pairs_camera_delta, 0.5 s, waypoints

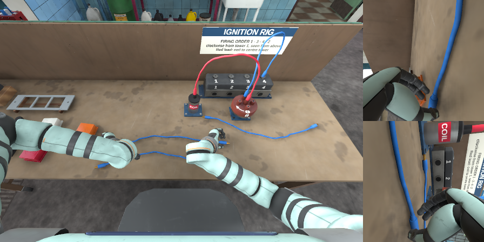R 172 88 618, 66 39 65, 13 -90 41, 27, tips 13 19 105, 18 59 106, 4 59 105. L -322 106 606, -64 50 58, 31 86 -39, 27, tips 12 -19 105, 18 -60 106, 3 -59 105. Base. Head 0 52. Camera 586, 0 -54 -84

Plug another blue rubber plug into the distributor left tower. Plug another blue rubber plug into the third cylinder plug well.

R: position x=+0 y=+5 z=+7 rotation rx=+0.0 ry=-0.4 rz=+0.2 grip=-4 thumb thumb_x=+1 thumb_y=+4 thumb_z=+0 index index_x=+0 index_y=-5 index_z=-1 middle middle_x=+0 middle_y=-2 middle_z=+0 | L: position x=+1 y=+5 z=+7 rotation rx=+0.1 ry=+0.1 rz=+0.0 grip=-5 thumb thumb_x=+1 thumb_y=-5 thumb_z=+0 index index_x=+0 index_y=+4 index_z=+0 middle middle_x=+0 middle_y=+3 middle_z=+0 | head pan=-0.1 tilt=-0.1
